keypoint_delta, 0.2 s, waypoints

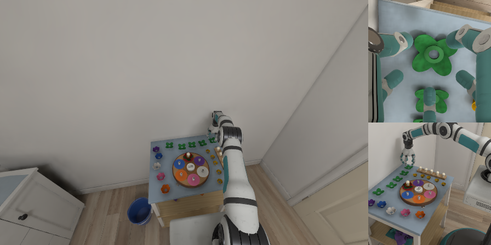R 273 812 796, 5 100 8, -54 9 -83, 72, tips 0 -44 147, 42 -14 147, 26 36 146, -26 36 146, -42 -14 147. Base. Camera 873, 0 63 77, 100 0 0

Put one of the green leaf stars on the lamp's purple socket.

R502520500501498506497500498t500500500i500500500m500500500r500500500l500500500
